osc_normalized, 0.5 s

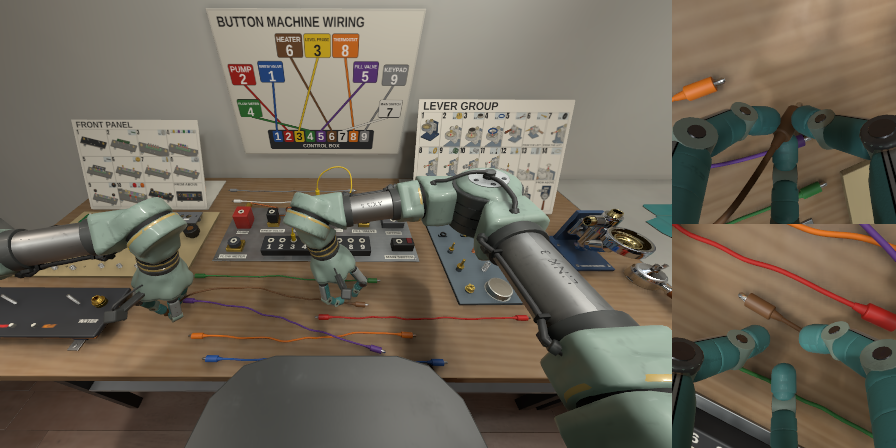R 412 -20 49, -5 -29 -96, 16 94 -29, 23, tips 0 -19 146, 17 10 147, -17 10 146. L 361 358 66, -7 28 -96, -24 93 29, 10, tips 0 15 144, 11 -5 144, -11 -5 144. Base. Head 0 42. Camera 109 3 547, 73 0 -68, 0 -100 0

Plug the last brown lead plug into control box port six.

[-0.022, -0.068, -0.120, -0.001, -0.001, 0.060, 0.67, 0.000, 0.000, 0.000, 0.000, 0.000, 0.000, 0.000, 0.000, 0.000, 0.000, 0.000, 0.000, 0.000, 0.000, 0.000, 1.00, 0.000, 0.000, 0.000, 0.000, 0.000, 0.000, 0.003, -0.012, 0.000, 0.000, 0.000, 0.000, 0.000, 0.000]
